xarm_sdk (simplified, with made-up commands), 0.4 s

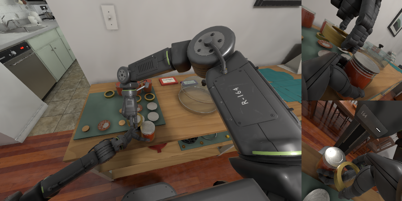R 418 7 880, 2 1 -100, -99 11 -2, 68, tips 13 1 105, 20 81 106, 5 81 105, -8 35 47, -18 35 43. L 376 -46 808, -15 -95 -28, -99 16 -1, 65, tips 13 -2 105, 18 -82 106, 3 -78 105, -11 -78 103, -23 -77 91. Base. Head -11 45. Camera 133 -14 1281, 69 -14 -71, -19 -98 0
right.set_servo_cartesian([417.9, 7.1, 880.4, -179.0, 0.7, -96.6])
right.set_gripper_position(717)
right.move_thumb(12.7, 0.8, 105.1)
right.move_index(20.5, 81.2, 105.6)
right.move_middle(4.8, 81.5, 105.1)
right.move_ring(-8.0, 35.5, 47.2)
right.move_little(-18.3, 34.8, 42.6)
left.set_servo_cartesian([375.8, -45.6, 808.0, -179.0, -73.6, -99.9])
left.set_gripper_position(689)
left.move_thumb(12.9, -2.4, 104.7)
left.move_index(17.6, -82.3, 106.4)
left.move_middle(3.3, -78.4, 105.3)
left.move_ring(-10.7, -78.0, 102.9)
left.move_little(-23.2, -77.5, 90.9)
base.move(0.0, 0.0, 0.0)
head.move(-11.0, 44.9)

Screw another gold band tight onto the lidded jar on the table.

right.set_servo_cartesian([379.4, -44.1, 881.3, -179.8, 0.0, -74.4])
right.set_gripper_position(562)
right.move_thumb(14.5, 35.4, 101.6)
right.move_index(18.8, 62.4, 106.5)
right.move_middle(4.9, 62.1, 103.3)
right.move_ring(-8.1, 35.6, 47.1)
right.move_little(-18.1, 34.9, 42.5)
left.set_servo_cartesian([377.8, -43.1, 807.4, -180.8, -73.1, -104.0])
left.set_gripper_position(529)
left.move_thumb(13.3, -38.4, 98.7)
left.move_index(17.1, -69.2, 108.6)
left.move_middle(3.6, -65.0, 104.1)
left.move_ring(-10.6, -73.9, 103.2)
left.move_little(-23.3, -77.5, 91.2)
base.move(0.0, 0.1, 0.0)
